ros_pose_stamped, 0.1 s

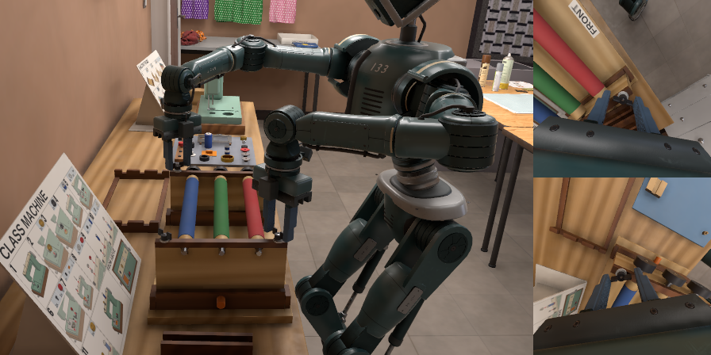R 571 -65 184, 0 0 -100, -87 -49 0, 42. L 415 323 184, 0 0 -100, -50 86 0, 41. Base. Camera 679 1200 651, -24 -90 -37, -97 24 5
right_pose: {position: {x: 0.5710, y: -0.0652, z: 0.1837}, orientation: {x: -0.863, y: 0.506, z: 0.001, w: 0.002}}
right_gripper: {position: 0.0420}
left_pose: {position: {x: 0.4153, y: 0.3234, z: 0.1842}, orientation: {x: 0.261, y: -0.965, z: 0.000, w: 0.003}}
left_gripper: {position: 0.0410}
base: {forward: 0.0000, left: 0.0000, turn_left: 0.000}

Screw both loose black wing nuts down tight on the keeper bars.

right_pose: {position: {x: 0.5710, y: -0.0652, z: 0.1837}, orientation: {x: -0.963, y: 0.269, z: 0.002, w: 0.001}}
left_pose: {position: {x: 0.4152, y: 0.3234, z: 0.1852}, orientation: {x: 0.502, y: -0.865, z: 0.001, w: 0.002}}
